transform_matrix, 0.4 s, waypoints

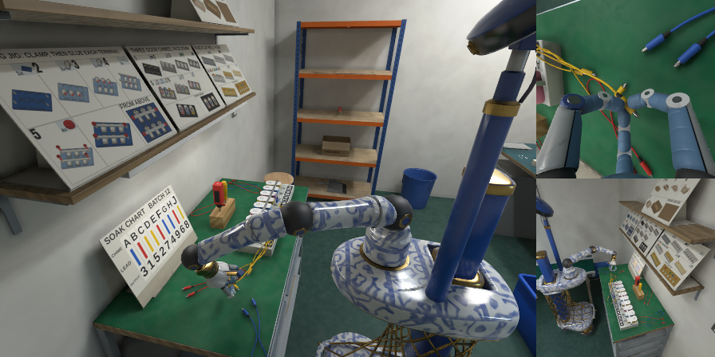R 573 129 48, -25 -45 -86, 42 75 -52, 7, tips 0 -10 129, 12 5 132, -10 4 132. Base. Camera 273 830 837, 20 -88 -43, -97 -23 0
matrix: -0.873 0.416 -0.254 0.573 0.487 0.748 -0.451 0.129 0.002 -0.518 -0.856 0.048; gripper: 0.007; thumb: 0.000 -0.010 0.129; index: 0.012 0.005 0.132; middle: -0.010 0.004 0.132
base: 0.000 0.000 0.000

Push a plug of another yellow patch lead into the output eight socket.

matrix: -0.907 0.359 -0.220 0.557 0.421 0.777 -0.468 0.132 0.003 -0.518 -0.856 0.030; gripper: 0.000; thumb: 0.000 -0.011 0.130; index: 0.002 0.003 0.125; middle: -0.001 0.001 0.125
